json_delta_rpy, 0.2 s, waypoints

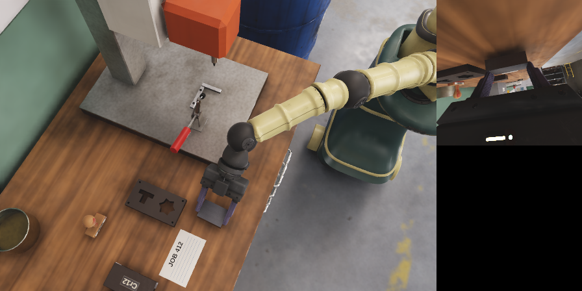R 749 -453 35, 76 -3 -65, 4 100 0, 70. Camera 930 -352 961, -36 -16 -92, -40 92 -1

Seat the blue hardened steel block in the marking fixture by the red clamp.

{"arm": {"position": {"x": -13.0, "y": -3.7, "z": 36.5}, "rotation": {"roll": 0.2, "pitch": -0.4, "yaw": -7.0}, "grip": 0.54}}
